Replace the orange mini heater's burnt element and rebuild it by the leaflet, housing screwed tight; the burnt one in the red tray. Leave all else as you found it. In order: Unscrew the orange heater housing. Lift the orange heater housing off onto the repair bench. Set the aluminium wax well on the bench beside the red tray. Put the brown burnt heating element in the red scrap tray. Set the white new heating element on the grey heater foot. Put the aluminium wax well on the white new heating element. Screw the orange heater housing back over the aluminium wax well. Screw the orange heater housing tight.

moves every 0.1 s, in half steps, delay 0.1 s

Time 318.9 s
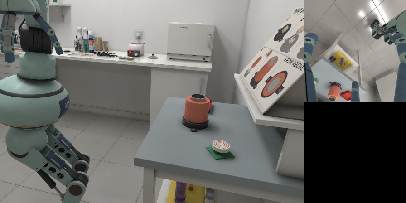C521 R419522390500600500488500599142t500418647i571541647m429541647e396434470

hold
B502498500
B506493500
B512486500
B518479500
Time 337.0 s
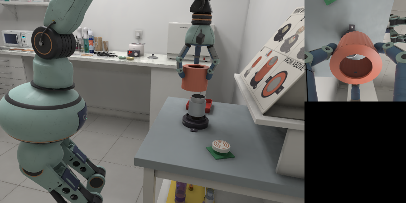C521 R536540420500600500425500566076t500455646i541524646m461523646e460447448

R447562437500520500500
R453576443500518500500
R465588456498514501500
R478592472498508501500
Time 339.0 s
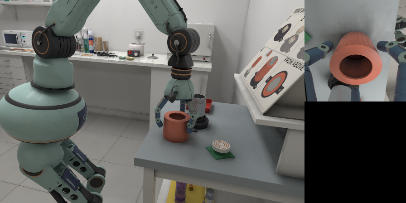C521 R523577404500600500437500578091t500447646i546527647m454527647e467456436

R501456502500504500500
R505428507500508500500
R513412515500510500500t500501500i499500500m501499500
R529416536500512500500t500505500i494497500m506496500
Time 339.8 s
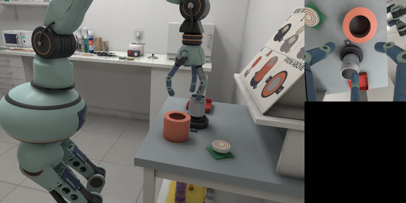C521 R532553415500600500447501585080t500451646i541524647m459524646e461449445

R546498556501506502500t500499500i502501500m498501500
R537500543502506499500t500499500
R524500527
R509502513
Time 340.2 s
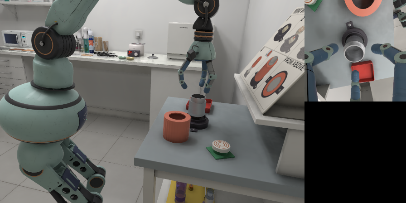C521 R542552427500600500452500588072t500455646i538522646m463522646e466452449

R502500503
R500500500
hold
R500504500t500501500
R502520499
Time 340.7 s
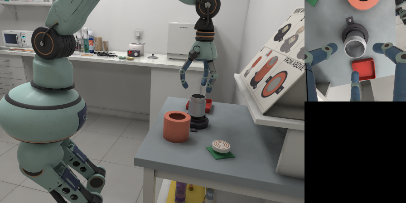C521 R543552428500600500452500588075t500454646i539523646m461523646e467452449

R502540499
R502556499t500506499i492495499m508496499
R500564500t500503500i497498500m503498500
R500554500t500509499i488493498m512493498
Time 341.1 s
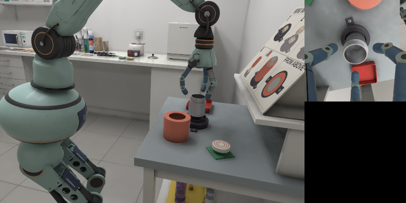C521 R543560428500600500452500588073t500456646i539522646m462522646e470455448

R500536500t500500501i501501501m499501501
R500518500
Ri505503501m495503501
hold
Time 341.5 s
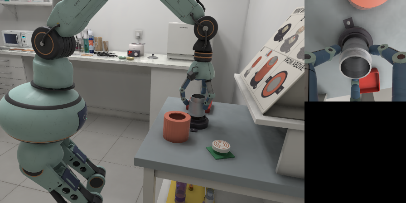C521 R543568428500600500452500588063t500460647i534520646m466520646e473458448

Rt500505500i496498500m504497500
Rm504497500
Rt500505500
Rt500506500i496497500m504498500
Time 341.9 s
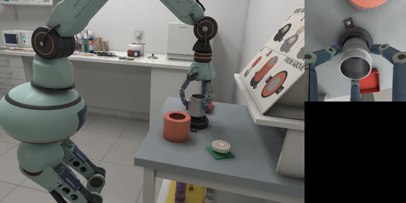C521 R543568428500600500452500588061t500462647i534520647m466519647e473458448

Rt500501500i496497500m504498500
Ri500499500m504498500
Rt500512496i486492495m513492495
Rt500524491i473485488m526485488
Rt500532486i464480479m535480480
Rt500530487i465480481m534480481
Rt500529488
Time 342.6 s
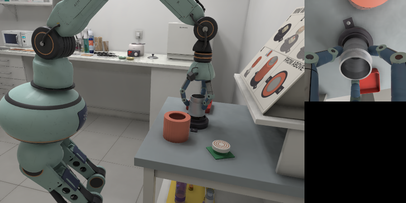C521 R543568428500600500452500588053t500466646i530518646m470518646e473458448

Rt500528488i467480482m533479482
hold
R500496500
R496478505
R489462512
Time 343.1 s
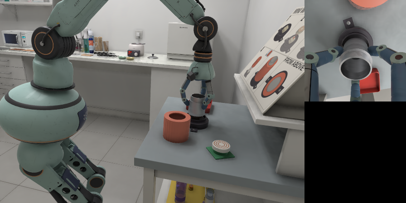C521 R543568428500600500452500588052t500466646i530518646m470518646e473458448

R470470538
R449490564
R438512579
R438534579
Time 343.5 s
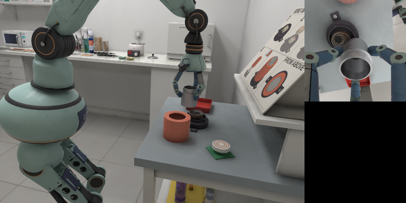C521 R535563438501600500452500588052t500466646i530518646m470518646e466451452

R450554561
R467564540
R485556520
R496538508t500521492i474485488m525484488
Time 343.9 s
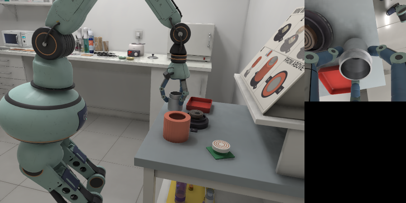C521 R526575450500600500452500588052t500466646i530518646m470518646e464450457

R498518501t500507498i491495497m509494497
Rt500499500i501500500m499500500
Rt500497500i503501500m498502500
Rt500496500i504502500m497502500
hold
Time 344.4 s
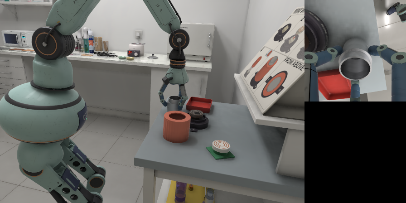C521 R525579450500600500452500588057t500464646i531519646m468519646e467451457

Rm498501500
Rt500498500m498501500
hold
Ri501500500
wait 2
R500480500t500499500i501501500m499500500
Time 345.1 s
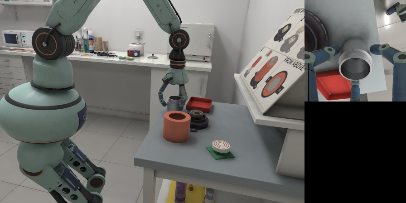C521 R525579450500600500452500588064t500460646i535520646m465521646e467452457

R502460499t500498501i502501501m498500501
R506442491
R514438481i501500500m499500500
R535452456
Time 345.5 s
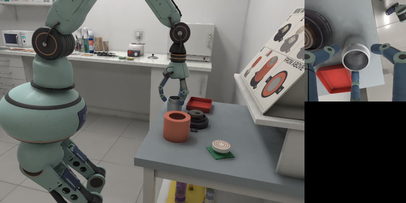C521 R526571450500600500452500588068t500458647i536521647m464521647e463448457

R554474434t500502500i498499500m502499500
R561494424t500501500i499500500m501500500
R558506426t500501499
R545510442
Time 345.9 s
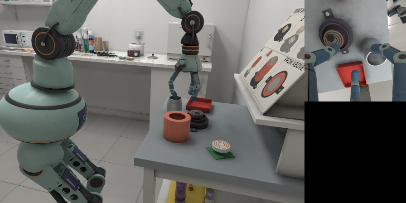C521 R536564437500600500452500588066t500459647i536520647m464520647e466451452

R530508462
R515504483
hold
hold
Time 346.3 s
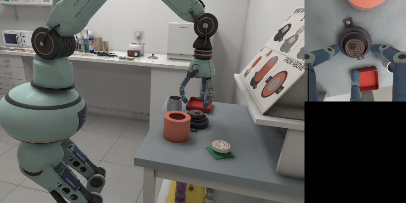C521 R543566428500600500452500588066t500459646i535520647m465521647e472457448

hold
hold
R500516500
R500534500
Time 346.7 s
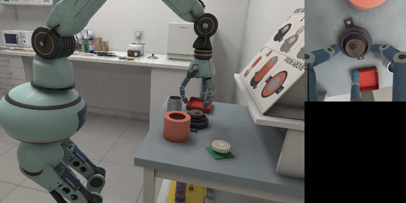C521 R543566428500600500452500588066t500459646i535520647m465521647e472457448

R500544500t500506499i492495498m509495498
R500544500t500503501i497498500m503498500
R500536500t500508499i489494498m511493498
R500524500t500499501i500500501m499500501
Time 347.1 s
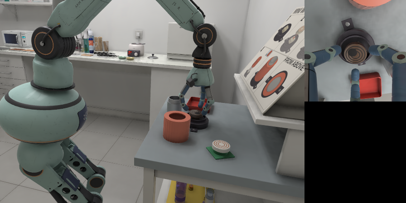C521 R543574428500600500452500588056t500463646i531518646m469518646e475460447

R500510500i502501501m498501501
Rt500497501i505503501m495503501
hold
Rt500506500i496498500m505498500
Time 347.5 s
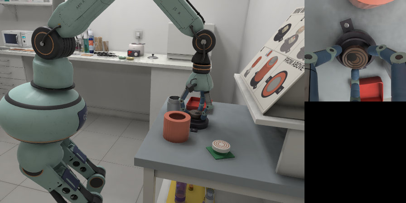C521 R543578428500600500452500588057t500462647i531518647m469518647e476462447

Rt500511500i491495500m505498500
Rt500502500i499499500m502499500
Rt500508497i489494496m511493496
Rt500519492i476486488m525485488
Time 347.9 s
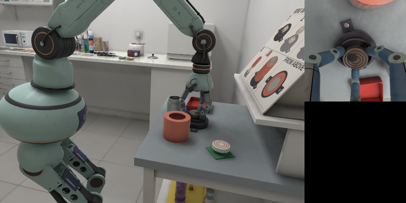C521 R543578428500600500452500588048t500469647i528516647m472517647e476462447

Rt500530486i465480479m536479478
Rt500529486i466480479m535480478
hold
hold
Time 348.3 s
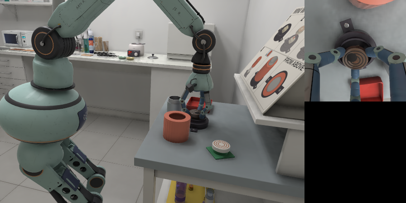C521 R543578428500600500452500588043t500471646i525515645m475515645e476462447

R501480502t500528487
R504460509500502500500
R514456541500510500500
R527466574500518500500
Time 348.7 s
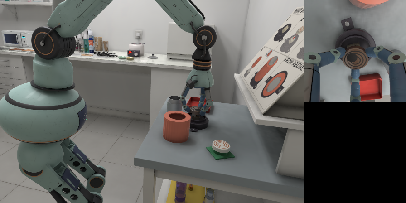C521 R544573429500600500453500588043t500471645i526515645m475515645e475460447

R537482599500524500500
R541494612500526500500
R543504611500526500500
R540506606501524502500
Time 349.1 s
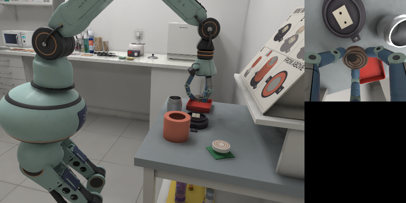C521 R551569449500600499467501595043t500471645i526515645m475515645e476461456

R530506582502518499500
R519504555502514499500
R508502526
R503500508
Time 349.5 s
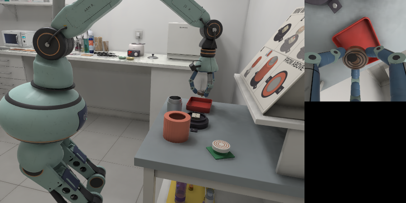C521 R557570467500600499482501598043t500471645i526515645m475515645e481466464

hold
hold
R502516499
R502536499
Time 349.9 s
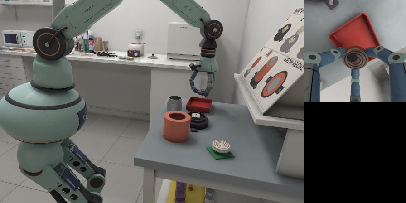C521 R557570468500600500483500598043t500471645i526515645m475515645e481466464

R502548499
R500552500
R500540500
R498526501t500521491i474484486m527484486
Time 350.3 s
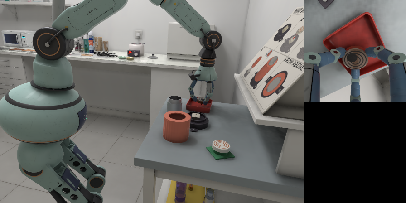C521 R558581468500600500482500598043t500471645i526515645m475515645e484470464

R500512500t500507498i490494497m510494497
Rt500499500i501500500m499500500
Rt500497500i502502500m497501500
Rt500497500i502502500m498501500
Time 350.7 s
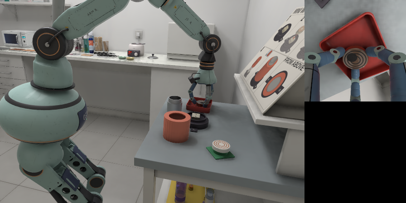C521 R558583468500600500482500598046t500469646i527516646m473516646e485472465

Ri501501500
Rm499501500
hold
hold
R500478500
